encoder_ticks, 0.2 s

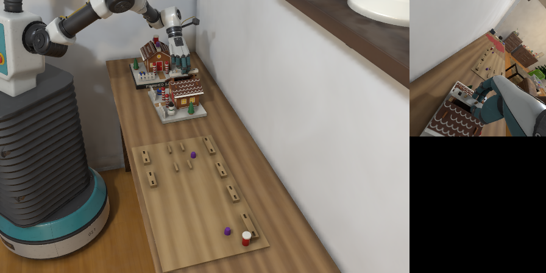R joints -17 135 105 103 -84 151, 428 -536 169, 0 -4 -100, -60 -80 3, 13, tips 15 33 124, 24 61 125, 6 61 125, -10 43 55, -22 42 51. Torso joints 185. Base. Camera -789 -1414 955, 68 42 -60, 55 -83 3
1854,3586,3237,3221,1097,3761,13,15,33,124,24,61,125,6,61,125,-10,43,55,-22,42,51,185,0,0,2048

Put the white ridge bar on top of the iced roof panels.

1846,3583,3235,3222,1103,3771,0,17,45,120,23,55,123,6,55,122,-10,44,55,-22,42,51,185,0,0,2048
